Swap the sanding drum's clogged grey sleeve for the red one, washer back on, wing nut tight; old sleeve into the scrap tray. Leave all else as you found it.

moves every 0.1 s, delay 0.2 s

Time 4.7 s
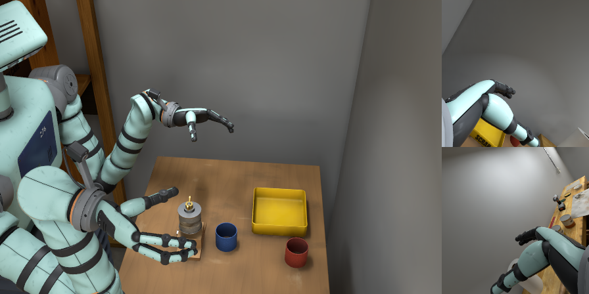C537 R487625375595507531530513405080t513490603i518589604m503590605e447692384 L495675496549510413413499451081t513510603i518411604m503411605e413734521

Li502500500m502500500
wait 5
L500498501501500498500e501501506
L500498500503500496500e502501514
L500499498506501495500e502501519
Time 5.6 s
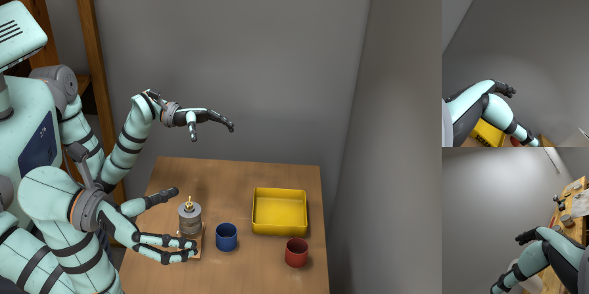C537 R487625375595507531530513405080t513490603i518589604m503590605e447692384 L495675496549510413413499451081t513510603i520411604m505411605e413734521

L500499497508501493500
L499499495510501491500e498501507
L498499494512502489500e498501509
L497499494513502488500
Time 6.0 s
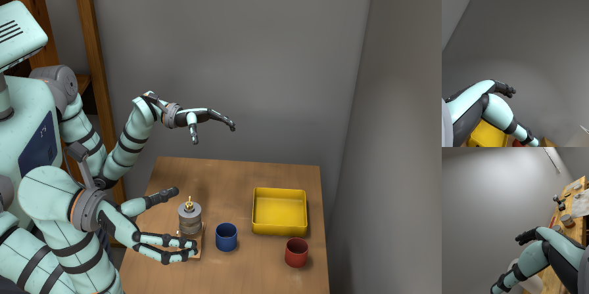C537 R487625375595507531530513405080t513490603i518589604m503590605e448692384 L495675495549514414413513452081t513510603i520411604m505411605e413734528

L497500494513503488500
L497501494513503488500
L496501494514503488500
L496500494514504489500
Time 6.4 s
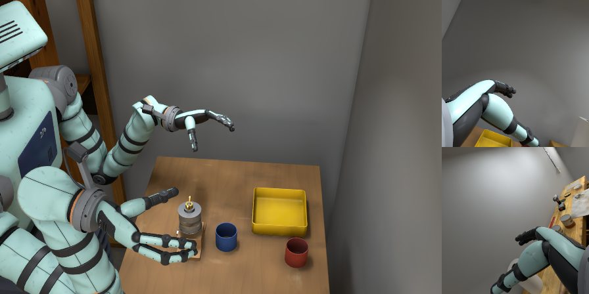C537 R487625375595507531530513405080t513490603i518589604m503590605e448692384 L495675492550523416416537460081t513510603i520411604m505411605e412735533

L496500494513505489500
L496500495513505489500
L495501495513505489500
L495501494513505489500
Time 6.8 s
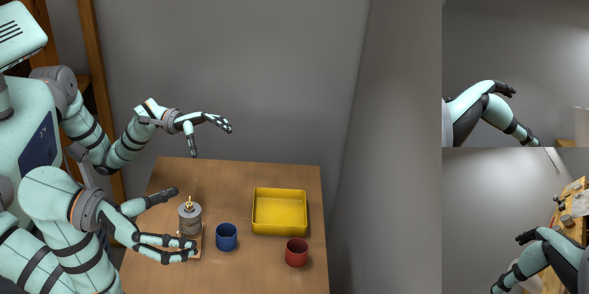C537 R487625375595507531530513405080t513490603i518589604m503590605e448692384 L493677489550533420423558476081t513510603i520411604m505411605e413733543

L496501494513505489500
L496501495513506490500
L495501494513507490500
L495500494513507490500
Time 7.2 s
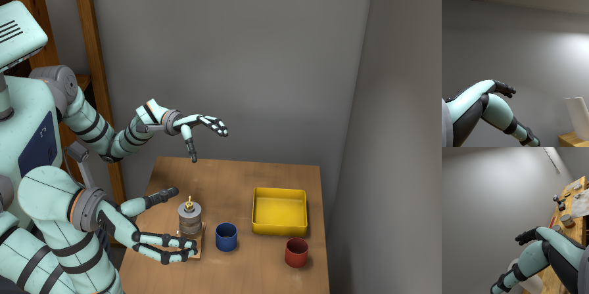C537 R487625375595507531530513405080t513490603i518589604m503590605e448692384 L492678486550541424433574495081t513510603i520411604m505411605e416730553

L495501495514507490500
L495501495513507490500
L495501494513507491500
L496500494513508491500
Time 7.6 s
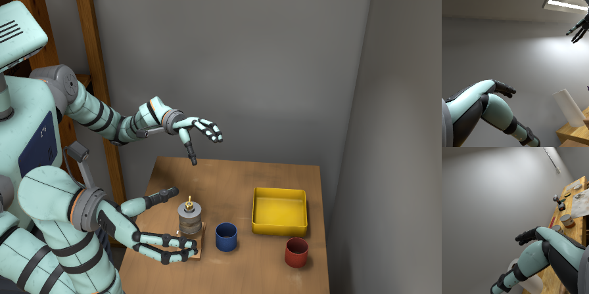C537 R487625375595507531530513405080t513490603i518589604m503590605e448693384 L490679484549549428445582518081t513510603i520411604m505411605e420722565

L495500495513509491500
L495501495513508491500
L495501494513508492500
L495501494514509492500
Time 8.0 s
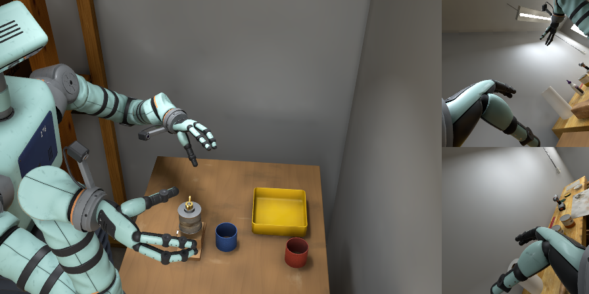C537 R487625375595507531530513405080t513490603i518589604m503590605e448693384 L489680481548557433461582541081t513510603i520411604m505411605e427711575

L495501494514510492500
L495501494513510492500
L494501494513510492500
L494501494513511493500
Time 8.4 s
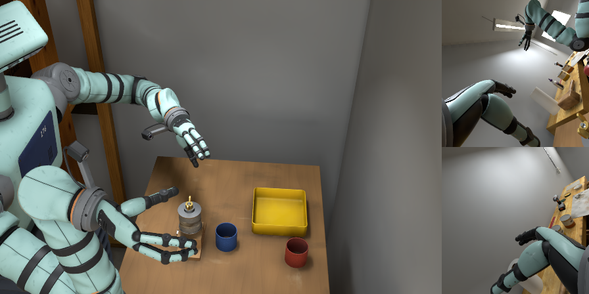C537 R487625375595507531530513405080t513490603i518589604m503590605e448692384 L487682479547564440478575562081t513510603i520411604m505411605e434696583

L495501495513511493500
L495501495513511493500
L494501494513510494500
L494501494513511494500
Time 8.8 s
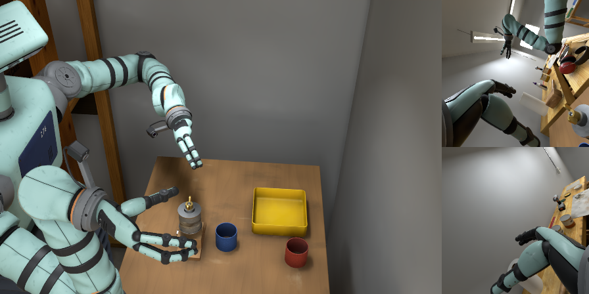C537 R487625375595507531530513405080t513490603i518589604m503590605e448692384 L485683476546570446497562578081t513510603i520411604m505411605e440678586

L494501494513512494500e512473492
L494501494513512495500e512483490
L494501494513512495500
L494502494513512495500
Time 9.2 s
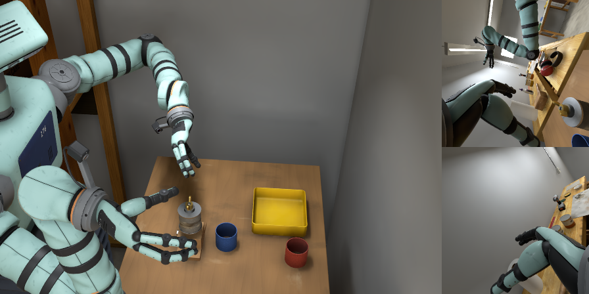C537 R487625375595507531530513405080t513490603i518589604m503590605e447692384 L483685474544576453516545588081t513510603i520411604m505411605e445664585

L495502495513512495500
L495502495512512495500
L494502495512512496500
L494502495512512496500
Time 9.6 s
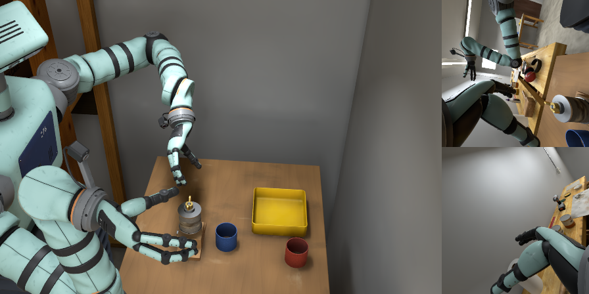C537 R487625375595507531530513405080t513490603i518589604m503590605e448692384 L482687472542582461536525590081t513510603i520411604m505411605e451659579

L495502496512512497500
L496502497510510497500
L496502498509509497500
L496502499507508498500
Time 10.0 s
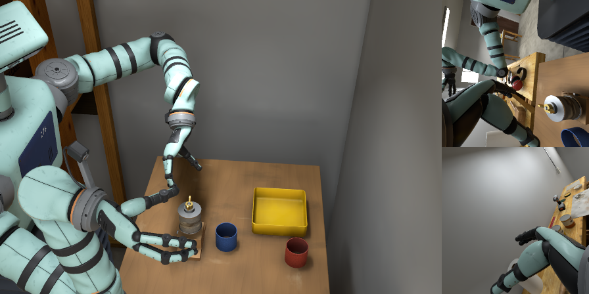C537 R487625375595507531530513405080t513490603i518589604m503590605e448692384 L480688470540586468553507584081t513510603i520411604m505411605e456657573

L497501499505506499500
L497500499504504500500
L498499500503502500500
hold
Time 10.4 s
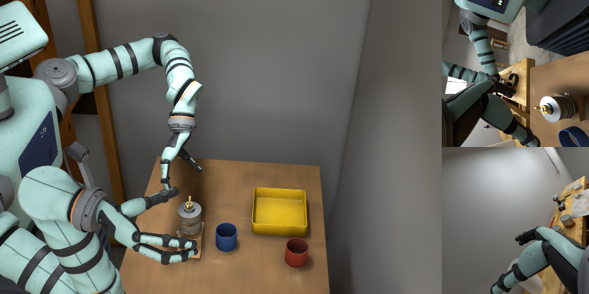C537 R487625375595507531530513405080t513490603i518589604m503590605e448692384 L479690469539588472562497578081t513510603i520411604m505411605e459655568

L499499501
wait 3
L499499500
hold
L498498500
hold
hold
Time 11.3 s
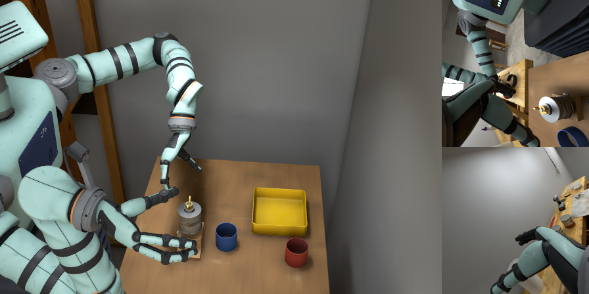C537 R487625375595507531530513405080t513490603i518589604m503590605e448692384 L478690469538588473563496578081t513510603i520411604m505411605e459654567

hold
L499500500502501501500t500495501i500508501m500506500
L500503500503502502500t500489501i500514501m500511500
L501506499505503504500t500489501i500514501m500512500
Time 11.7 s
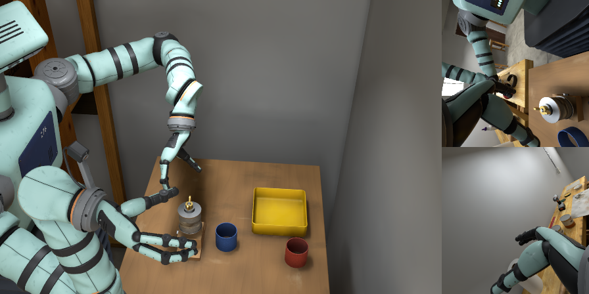C537 R487625375595507531530513405080t513490603i518589604m503590605e448692384 L478690469538589474563496577081t513510603i520411604m505411605e459654567

L502508499507504506500t500487500i500511500m500512500
L502511499509506508500t500489500i500511500m500512500
L502514499510507510500t500488500i500511500m500512500
L501514499510507510500t500487500i500511500m500512500
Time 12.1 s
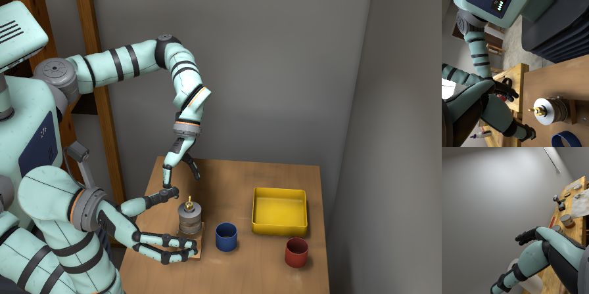C537 R487625375595507531530513405080t513490603i518589604m503590605e448692384 L479694469529593480568494573058t513497605i520427606m505425605e462654563

L501513499509507510500t500489500i500505500m500507500
L501512500508506509500t500497500i500504500m500505500
L500511500507505508500t500497500m500503500
L500508500506504506500t500498499i500504499
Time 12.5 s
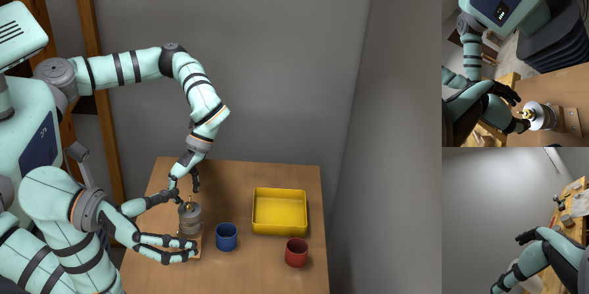C537 R487625375595507531530513405080t513490603i518589604m503590605e448692384 L480701469512599491576497564033t513483605i520438606m505437605e466656554

L500506500505503505500t501488497i500507498m500506498
L499504500503502504500t500498500i500501500m500502500
L499502500502501502500i500498500m500500501
L499501501t499505501i500496501m500498501
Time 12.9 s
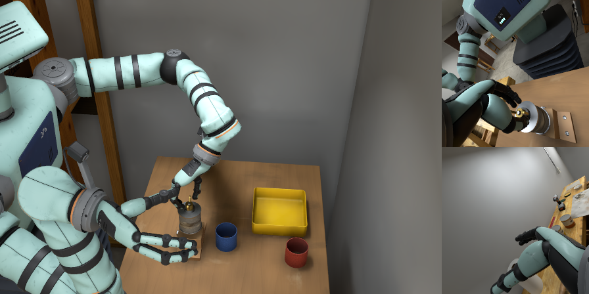C537 R487625375595507531530513405080t513490603i518589604m503590605e448692384 L480705469502600499580499560023t513478603i520444604m505441604e468657547

L499499501500500500500
hold
hold
L499500500500496500500t500497500i500503500m500503500
L499501499500490500500t501496500i500502500m500502500
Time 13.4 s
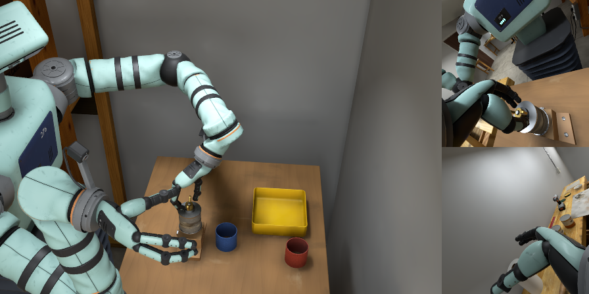C537 R487625375595507531530513405080t513490603i518589604m503590605e448692384 L480705469500600500581500559029t512481604i520440605m505440605e468658545

L499501499500480500500t502484496i499508498m500508497
L498499499500470500500t500497500i500503500m500503500e494494521
L498498500499467499500t501489497i499506498m500506498
L498498500499467499500t503478492i499510497m499511496
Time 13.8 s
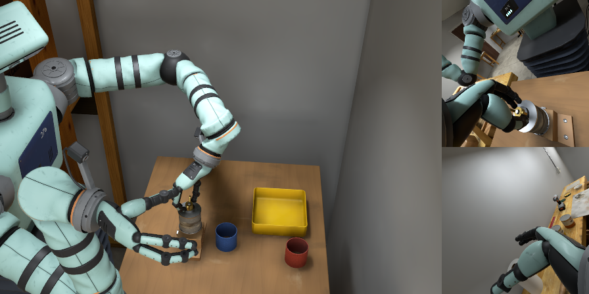C537 R487625375595507531530513405080t513490603i518589604m503590605e448692384 L480706468500600501570500572022t513477604i520443605m505443605e468658549

L498498500499466500500t505468484i498515494m499516492
L498498499499466500500t504475488i499510496m499513494
L499498498500466500500t502480492i499507498m500511496e494474508
L499498498500466500500t501488496i500503500m500508498
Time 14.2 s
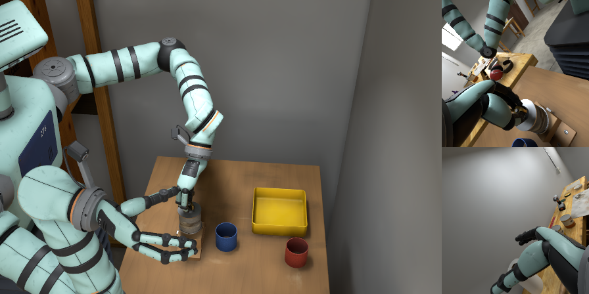C537 R487625376595507531530513405080t513490603i518589604m503590605e447692384 L480706468500600500525499597008t513470602i519451603m505447604e464653558

L499498498500466500500t499493498i500500501m500506499
L499498499500466500500t499496499i500499501m500504499
L499499499500466500500t499498500i500498501m500502499
L500499499500468499500t500501500i500497501m500502499
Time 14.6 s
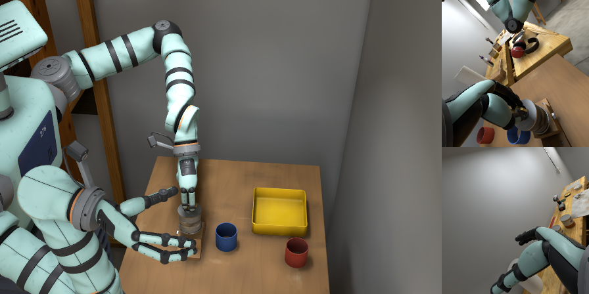C537 R487625375595507531530513405080t513490603i518589604m503590605e447692384 L480706468500600500473500596009t513471603i519451604m505447605e462641559

L500498500500480499500t501501500m500501499
Lt501501500i500497500m500501500
Lt502501500
Lt502501500
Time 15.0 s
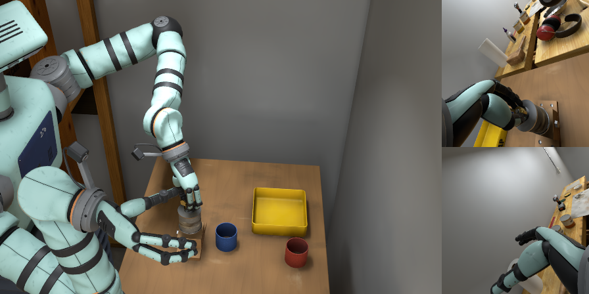C537 R487625375595507531530513405080t513490603i518589604m503590605e447693384 L480706467500600500435500576013t512474604i519448605m506446605e462638555

Lm499500500
Lt501501501i501499501
hold
Lt501500500
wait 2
L499499502500511500500t500501500
L499498502500520500500t500500501
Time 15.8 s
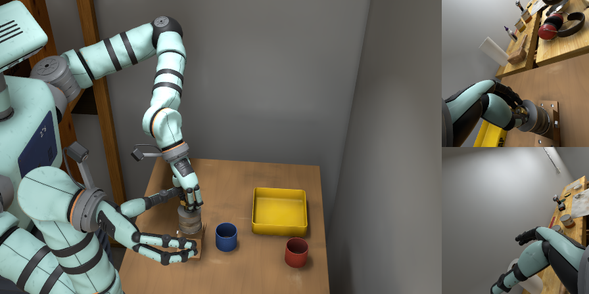C537 R487625375595507531530513405080t513490603i518589604m503590605e447692384 L480706467500600500435500576017t513476604i520446606m505446605e462638555

L500494501499514500500t500501500i500499500m500499500
L499490501499505500500t500502500i500498500m500498500
L499488501500503500500t500503500i500497500m500497500
L499488500500504500500t500506500i500494500m500494500
